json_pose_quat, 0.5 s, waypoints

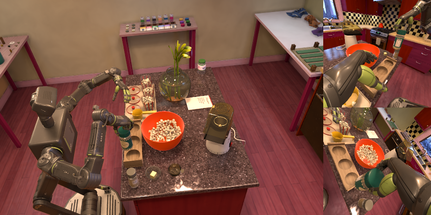R 441 -101 1254, -1 1 -100, 85 53 0, 57, tips 15 10 124, 24 82 125, 6 82 125, -10 43 56, -22 41 51. L 404 268 1177, -32 -66 -68, -78 59 -20, 92, tips 15 7 125, 21 -100 125, 4 -100 125, -12 -101 121, -28 -100 104. Base. Camera 598 -1089 2267, 5 75 -66, 99 -13 -7
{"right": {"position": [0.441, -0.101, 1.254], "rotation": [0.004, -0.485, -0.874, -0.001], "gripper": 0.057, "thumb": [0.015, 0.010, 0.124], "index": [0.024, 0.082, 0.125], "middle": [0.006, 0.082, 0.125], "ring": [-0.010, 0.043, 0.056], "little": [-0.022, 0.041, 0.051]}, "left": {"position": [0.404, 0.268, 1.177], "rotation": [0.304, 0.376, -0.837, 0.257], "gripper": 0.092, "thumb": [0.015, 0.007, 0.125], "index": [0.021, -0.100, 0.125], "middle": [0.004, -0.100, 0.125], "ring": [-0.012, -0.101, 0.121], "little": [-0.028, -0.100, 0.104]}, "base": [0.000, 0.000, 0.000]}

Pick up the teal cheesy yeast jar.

{"right": {"position": [0.441, -0.099, 1.255], "gripper": 0.042, "thumb": [0.017, 0.044, 0.117], "index": [0.022, 0.066, 0.123], "middle": [0.006, 0.064, 0.121], "ring": [-0.011, 0.042, 0.056], "little": [-0.021, 0.041, 0.051]}, "left": {"position": [0.404, 0.269, 1.177], "middle": [0.004, -0.101, 0.125], "ring": [-0.013, -0.101, 0.121], "little": [-0.028, -0.100, 0.105]}, "base": [0.006, 0.018, -0.016]}
